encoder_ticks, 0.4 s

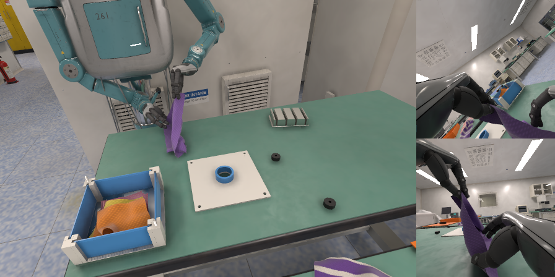R joints 10 2 -85 62 -93 -60 168, 303 120 43, 53 70 -48, 82 -30 48, 50, tips 15 15 125, 21 79 126, 4 80 126. L joints -34 33 -14 126 -48 -5 65, 328 170 166, 61 -28 -74, -67 32 -67, 0, tips 14 -38 125, 23 -47 124, 5 -47 125. Torso joints 436. Base. Camera 1102 175 503, -81 10 -57, 18 98 -8
2161,2067,1076,2749,993,1361,3958,50,15,15,125,21,79,126,4,80,126,1666,2422,1884,3479,1499,1993,2788,0,14,-38,125,23,-47,124,5,-47,125,436,0,0,2048

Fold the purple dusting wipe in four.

2141,2067,1099,2772,1001,1324,3917,50,15,14,125,21,79,126,4,80,126,1666,2422,1884,3479,1499,1993,2788,0,17,-59,117,20,-36,119,5,-41,122,436,0,0,2048
